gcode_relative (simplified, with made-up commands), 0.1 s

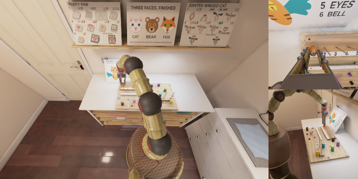R 748 -96 973, 0 0 -100, -51 -86 0, 28. Base. Camera 46 153 1810, 52 -31 -80, -50 -87 0

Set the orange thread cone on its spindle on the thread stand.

G91 G1 X0.0 Y0.0 Z0.0 A-0.4 B0.2 C0.0 S38.4
